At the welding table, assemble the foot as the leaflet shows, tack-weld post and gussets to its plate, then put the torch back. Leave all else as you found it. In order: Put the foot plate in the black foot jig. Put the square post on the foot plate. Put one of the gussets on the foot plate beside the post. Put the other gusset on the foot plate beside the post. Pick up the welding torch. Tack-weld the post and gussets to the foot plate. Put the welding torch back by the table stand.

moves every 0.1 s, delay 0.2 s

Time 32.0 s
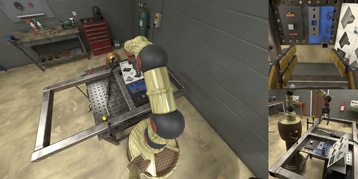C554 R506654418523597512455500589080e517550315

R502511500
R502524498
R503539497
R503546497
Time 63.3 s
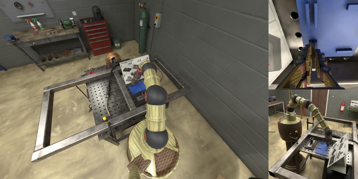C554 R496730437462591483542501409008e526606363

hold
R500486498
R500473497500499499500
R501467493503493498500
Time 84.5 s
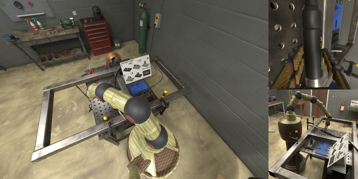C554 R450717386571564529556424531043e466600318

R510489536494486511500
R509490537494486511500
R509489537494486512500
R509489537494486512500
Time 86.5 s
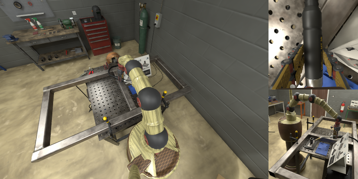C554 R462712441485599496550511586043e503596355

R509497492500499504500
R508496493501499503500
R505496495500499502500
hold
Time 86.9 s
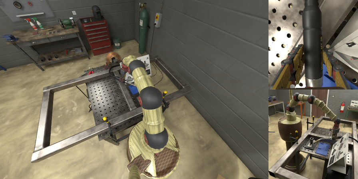C554 R465714440477597494549517586043e507594354

hold
hold
hold
hold
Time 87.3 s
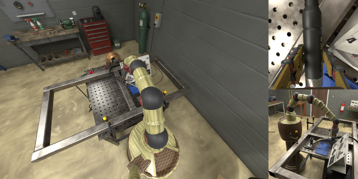C554 R466714440476597494549517586043e507595354

R501493497500498501500
R500493496
R499493495
hold
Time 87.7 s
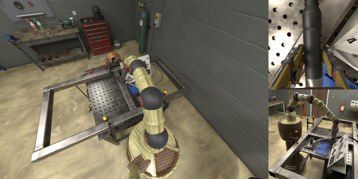C554 R466714439475597495548517586043e508594354

hold
hold
R502494498
R506494494501498501500
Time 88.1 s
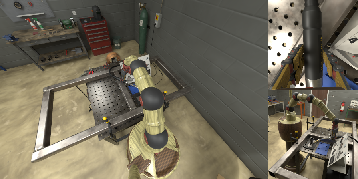C554 R466714439475597495549517586043e508594353

R509494490502499503500
R510496489502500503500
R508497492501500503500
R503502496500499501500
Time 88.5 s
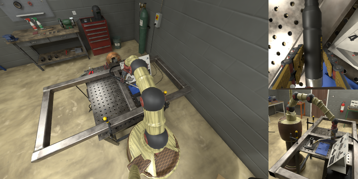C554 R468714436472596497549516586043e510590350

R500506498499499499500
R498505499
hold
R500501497
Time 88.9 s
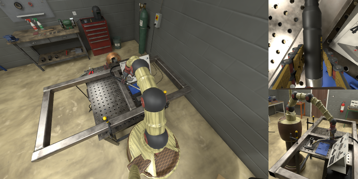C554 R469716436473596498549516585043e510592352

hold
hold
hold
hold
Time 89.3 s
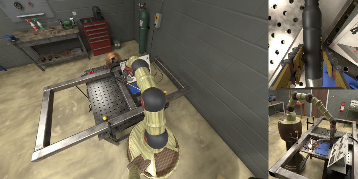C554 R469716437472596498549516586043e510592352

hold
hold
hold
hold
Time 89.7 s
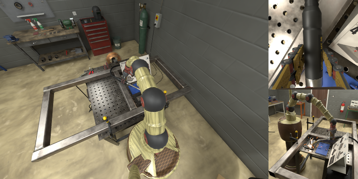C554 R469716437472596498549516585043e510592353

hold
hold
hold
hold
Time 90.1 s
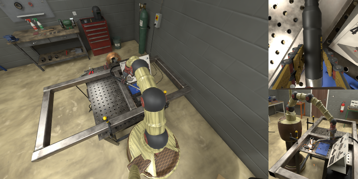C554 R469716437472596498549516585043e510592353

R500500497
R498492497
R496485499499498500500
R487482504499498499500
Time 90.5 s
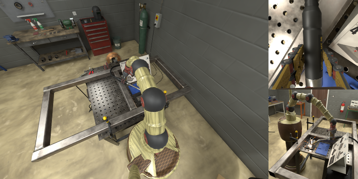C554 R469716437472596498549516586043e510592352

R479484511499499497500
R478488517499502497500
R482491521499506498500
R489493522500509500500
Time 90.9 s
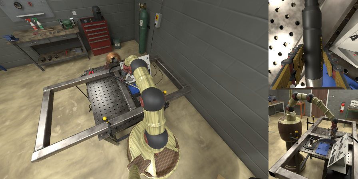C554 R463712439476597496550516585043e505594354

R493493520500511500500
R496492518500511500500
R497492515500510500500
R502495505501507501500
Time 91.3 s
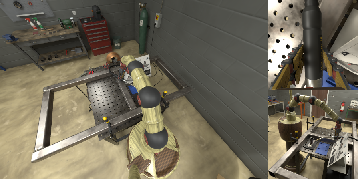C554 R459712448477597497563517576043e504600358

R508497494
R509496491501501501500
R505493494500500500500
hold
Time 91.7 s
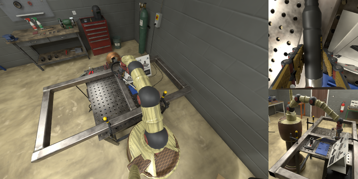C554 R461713449476597501569516571043e505598356

hold
hold
hold
hold
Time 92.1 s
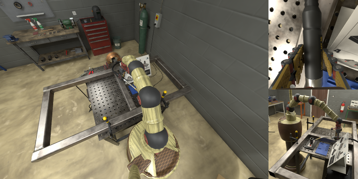C554 R461713450477597501570516570043e504598357

hold
hold
hold
hold
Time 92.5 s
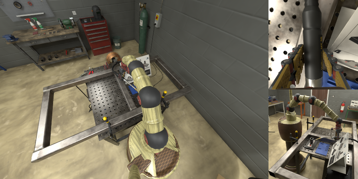C554 R461712449476597501570516570043e505598357

hold
hold
hold
hold
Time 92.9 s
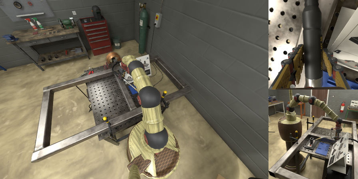C554 R461713449476597501570516570043e505598357

hold
hold
R502496496501498502500
R505497493502499504500
R507497490502499504500
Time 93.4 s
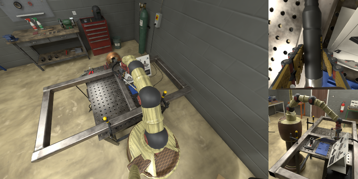C554 R461713449476597501570516570043e505598356

R507496491501499503500
R505498493501498503500
R503501495
R501504497499499500500
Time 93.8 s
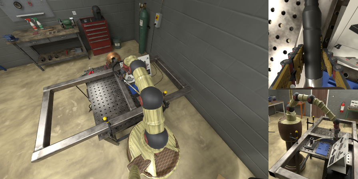C554 R463714447471596505570517569043e508595354

R499506498
R499505497
hold
hold
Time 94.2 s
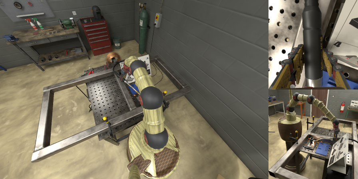C554 R464716447471596505570517569043e507596355

hold
hold
hold
hold
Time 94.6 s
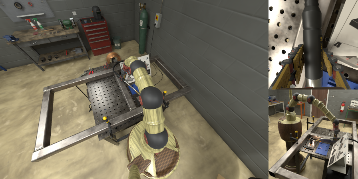C554 R463716448471596505570517569043e507596356

hold
hold
hold
hold
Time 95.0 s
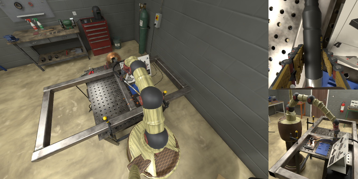C554 R463716448471596505570518569043e507596356

hold
hold
hold
R499502495
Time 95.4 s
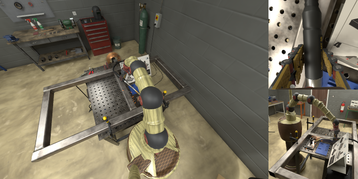C554 R463716448471596505570518569043e507596356

R499495496499498500500
R497488497
R491485504498498499500
R485486511498498498500
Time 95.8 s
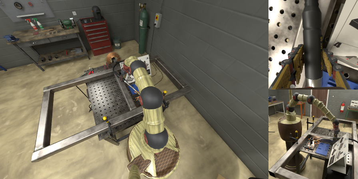C554 R463715447471596505570518569043e507596355

R486489512497500497500
R492492507498503497500
R502493498499504499500
R507494490500503500500
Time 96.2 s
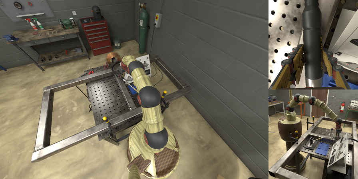C554 R459713451475597501572518567043e504600358

R508494490
R503494495499499500500
hold
hold
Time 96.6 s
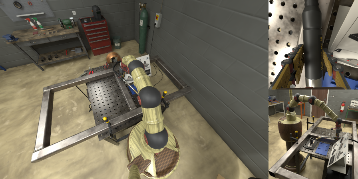C554 R461713449476597503575517563043e504597357

hold
hold
hold
hold
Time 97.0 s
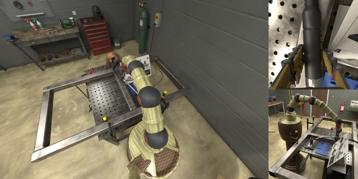C554 R461714449476597502575517563043e505598356

hold
hold
R502495496501498502500
R505496492502498503500
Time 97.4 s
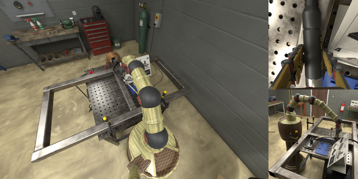C554 R461713450476597502575517563043e504598357

R507496490503498504500
R506495490503498504500
R505497493502498503500
R503501494
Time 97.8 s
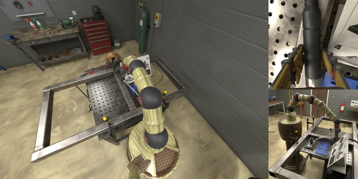C554 R463714447471596507575518564043e507594353

R500504497
R499506499500498500500
R498505498
Re499513502
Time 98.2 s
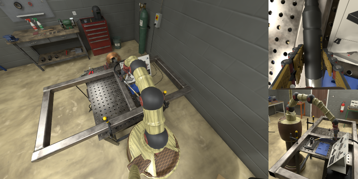C554 R463716447471596507575518563043e507595354

hold
hold
hold
hold
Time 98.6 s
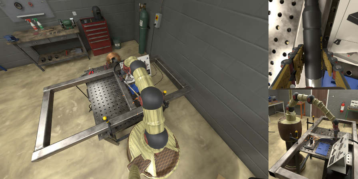C554 R463716448471596507575518563043e507596355

hold
hold
hold
hold
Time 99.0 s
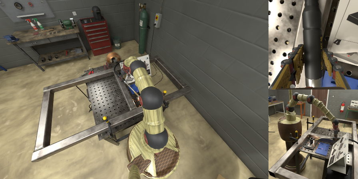C554 R463716448471596507575518563043e506596356

hold
hold
hold
hold
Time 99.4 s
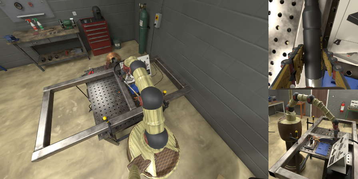C554 R463716448471596507575518563043e506596356

hold
R499502497
R499495497500497501500
R498487499499496500500
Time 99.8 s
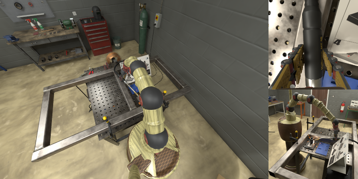C554 R463716448471596507575518563043e507596356

R493482503496497497500
R489482504495498493500
R487485498497498489500
R487487489501498487500
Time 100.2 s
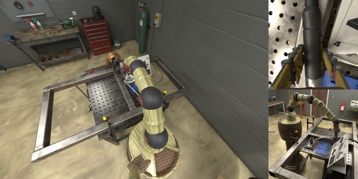C554 R462713448474597503575518563043e504597356

R486487481503500486500
R483486478504502486500
R478489475505504486500
R473493474506506487500
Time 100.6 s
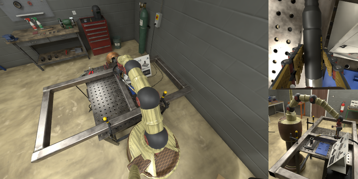C554 R457710444494600504580503560043e496593351

R469496471506507488500
R468496470507507489500
R467495469507507489500
R466497467507507489500
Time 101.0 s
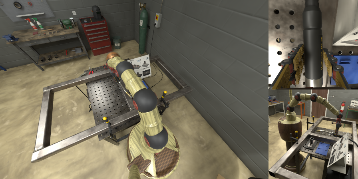C554 R446710434514598511588483545043e483592344

R464503465506507490500
R462510463505506492500
R463516463504504494500
R464519464503502495500
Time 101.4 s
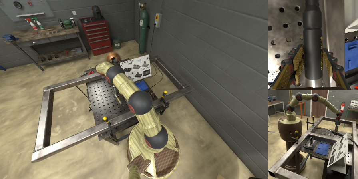C554 R433712422531594517590466526043e470598337

R469519468502502497500
R474518472501501498500
R483515483501499498500
R492514492
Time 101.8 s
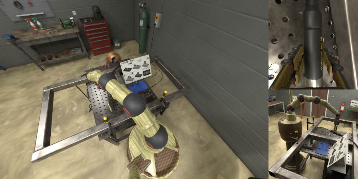C554 R419721410538590519590459514043e460607333

R499513500500496500500
R502512503
R503511504499495500500
R504513505500497500515
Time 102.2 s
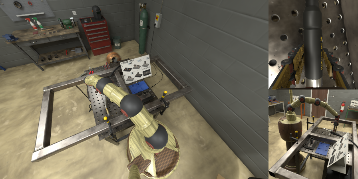C554 R416729408540589521590457512043e457613333

R504509503
R503502500e498519504
hold
hold
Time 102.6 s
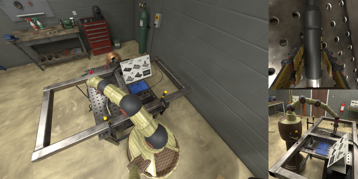C554 R417734410539589522590457512047e457617334

hold
hold
hold
hold
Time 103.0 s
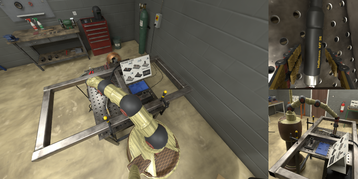C554 R416734411539589522589457514058e457617335

hold
hold
hold
R502498500
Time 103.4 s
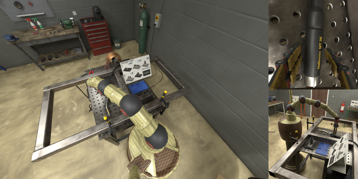C554 R416734411539589522589457514058e457617334

R503499501
hold
hold
hold
